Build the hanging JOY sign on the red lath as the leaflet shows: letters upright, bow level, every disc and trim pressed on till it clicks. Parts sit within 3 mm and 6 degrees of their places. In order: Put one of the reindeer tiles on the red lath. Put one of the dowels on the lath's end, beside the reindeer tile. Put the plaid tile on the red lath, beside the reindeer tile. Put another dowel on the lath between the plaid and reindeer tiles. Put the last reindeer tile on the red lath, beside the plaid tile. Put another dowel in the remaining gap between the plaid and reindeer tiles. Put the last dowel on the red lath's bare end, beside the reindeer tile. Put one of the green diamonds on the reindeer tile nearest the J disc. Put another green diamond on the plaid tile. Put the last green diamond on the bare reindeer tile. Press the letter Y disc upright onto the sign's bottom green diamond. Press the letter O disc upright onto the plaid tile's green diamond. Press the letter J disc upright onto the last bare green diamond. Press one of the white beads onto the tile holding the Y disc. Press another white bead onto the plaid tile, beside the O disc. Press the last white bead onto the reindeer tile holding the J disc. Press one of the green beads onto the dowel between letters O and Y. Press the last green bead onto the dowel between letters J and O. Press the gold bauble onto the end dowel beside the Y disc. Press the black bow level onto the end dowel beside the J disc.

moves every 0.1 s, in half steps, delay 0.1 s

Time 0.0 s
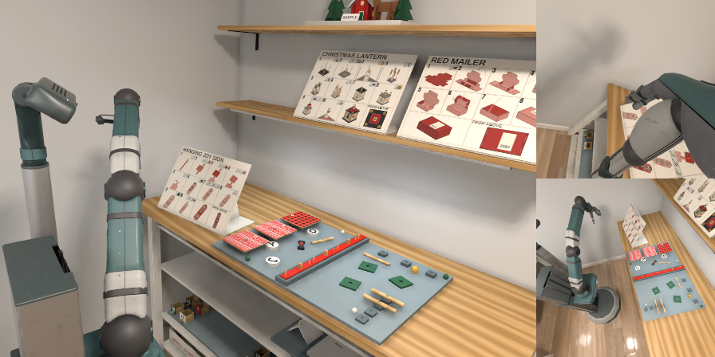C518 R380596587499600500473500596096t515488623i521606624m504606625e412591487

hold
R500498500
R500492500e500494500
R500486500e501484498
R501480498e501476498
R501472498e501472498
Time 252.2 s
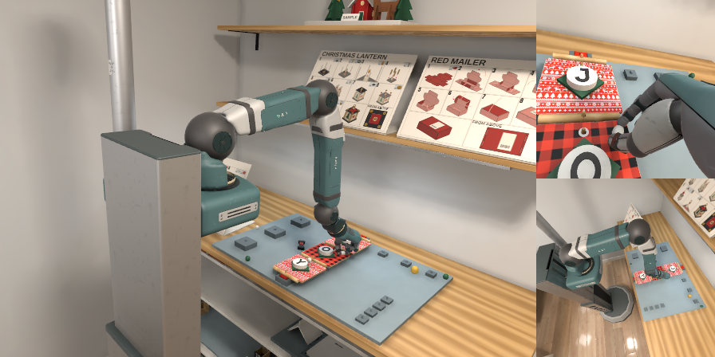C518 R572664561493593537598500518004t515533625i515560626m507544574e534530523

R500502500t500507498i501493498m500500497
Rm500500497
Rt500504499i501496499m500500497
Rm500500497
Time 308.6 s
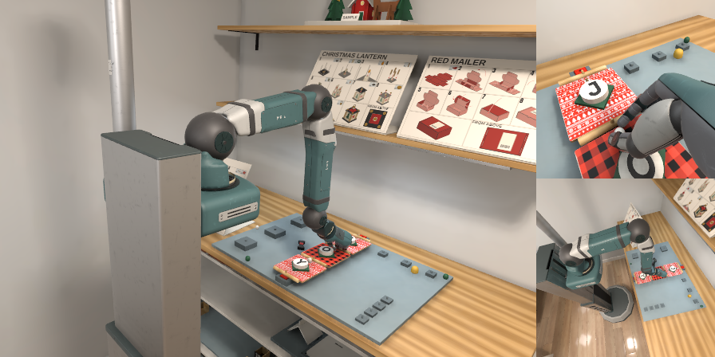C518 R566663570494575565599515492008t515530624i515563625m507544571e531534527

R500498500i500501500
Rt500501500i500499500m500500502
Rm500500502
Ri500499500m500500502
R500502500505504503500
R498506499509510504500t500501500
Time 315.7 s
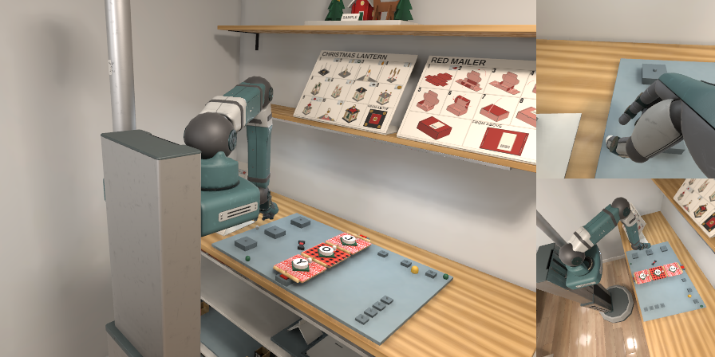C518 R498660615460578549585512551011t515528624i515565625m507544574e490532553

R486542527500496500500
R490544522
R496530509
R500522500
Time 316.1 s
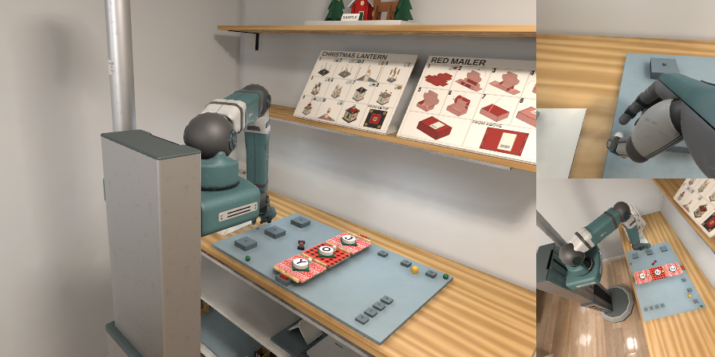C518 R496667619459578548584512553011t515528624i515565625m507544574e489540555

R501520498
R500514500
R500506500
hold
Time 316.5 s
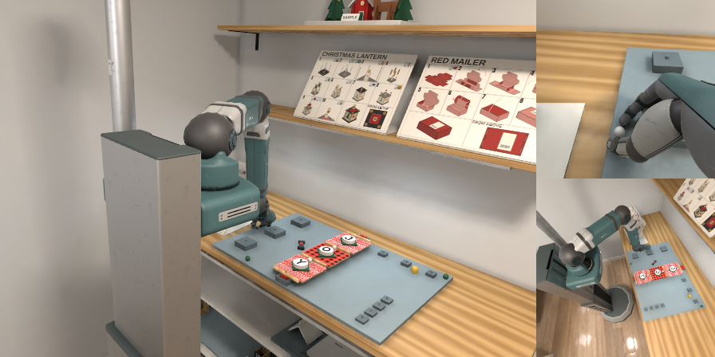C518 R496670619459578548584511553011t515528624i515564625m507544574e489543555

hold
Rt500503501i500497501
R498506499
Rt500504500i500495500
Rt500505500i501495500
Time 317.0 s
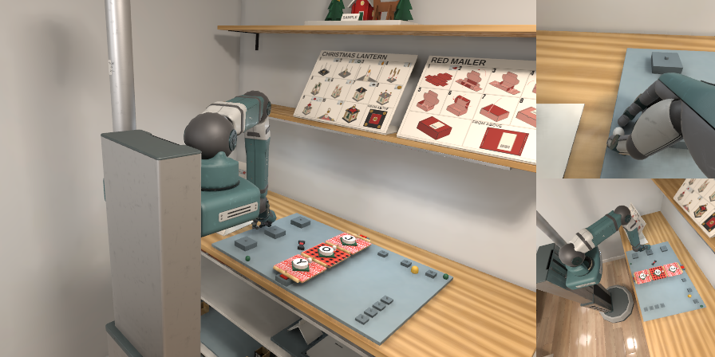C518 R497670619460578548584511553007t515531625i515562626m507544574e489543555

Rt500505500
Rt500501500i500496499
Rt500505498i501491497m500500499
Rt500508497i501488496m500500497
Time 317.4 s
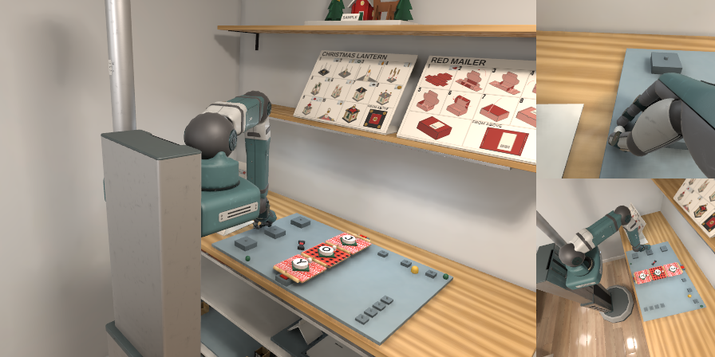C518 R497670619460578548584511553003t515534624i516560626m507544574e489543555

hold
Ri501491497m500500497
Rm500500497
Rm500500497
Rm500500497
hold
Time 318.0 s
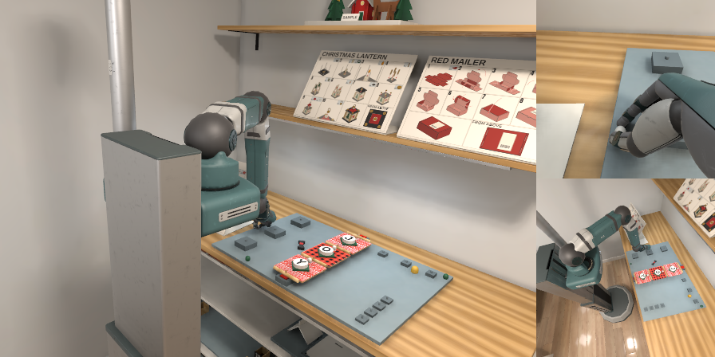C518 R497670619460578548584511553001t515535624i516559625m507544568e489543555

Rm500500497
R497502498
R497498498m500500497
R497494498
R498490499t501506498i501492498m500501498
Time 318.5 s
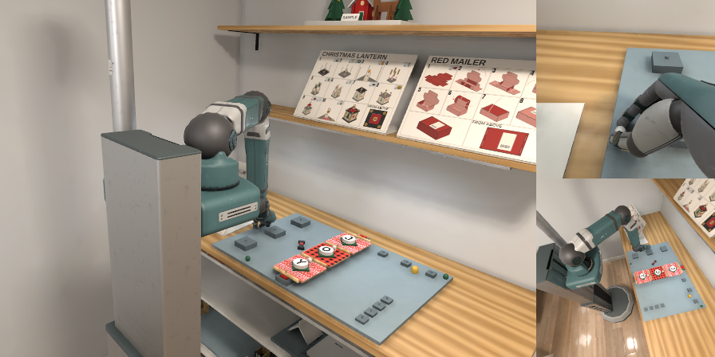C518 R496670619459578548584512553002t515535624i516559625m507544565e489542555

R500484500t501504499i501495499
R500480500t500501500m500500502
R500478500m500499503
R498480499t499498501i499504501m499499510
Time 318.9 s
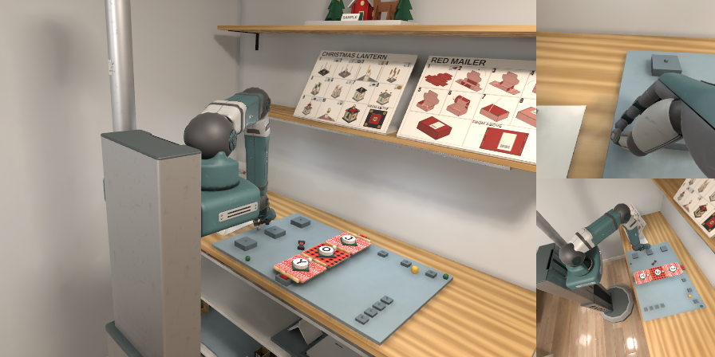C518 R496667619459578548584512553000t516538623i517553624m507545565e489539555

R500486500t500499500i499500500
R500494500t500503499i500496499m500500502
Rt500500501i500501500m500500502
Rt500503499i500498499m500500499
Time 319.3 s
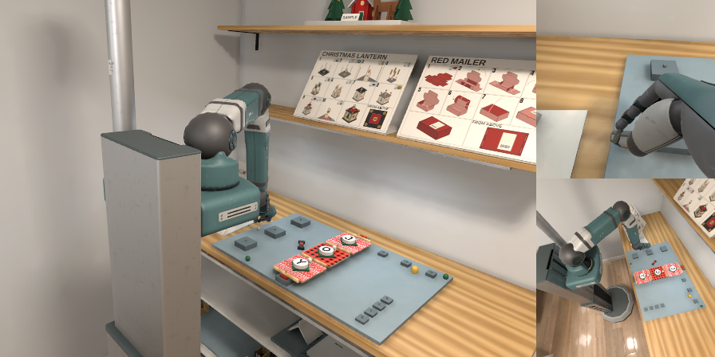C518 R496665619459578548584512553000t515539623i517553624m506544572e489537554

R500496500t500498501i499505501m500500502
R500480500
R500462500m500500502
R500450500
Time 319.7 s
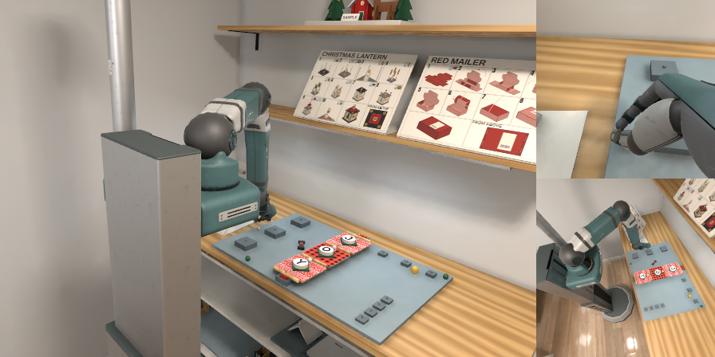C518 R496662619459578548584512553000t515537624i516557625m506544574e489534554

R500452500
R498470499
hold
R499500502
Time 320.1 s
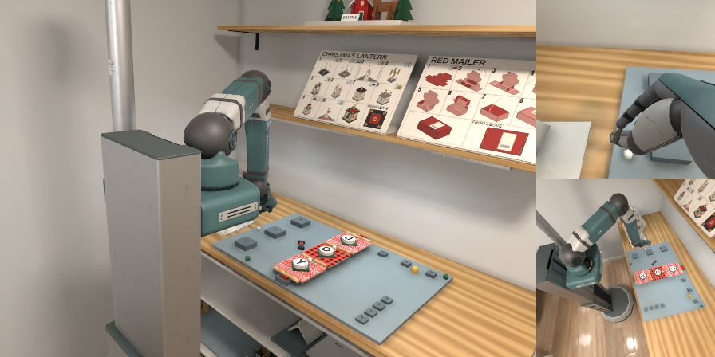C518 R496654618459578548584512553000t515537624i516557625m506544575e488527552

hold
hold
Rt499494502i499507502
Rt500482503i499516503
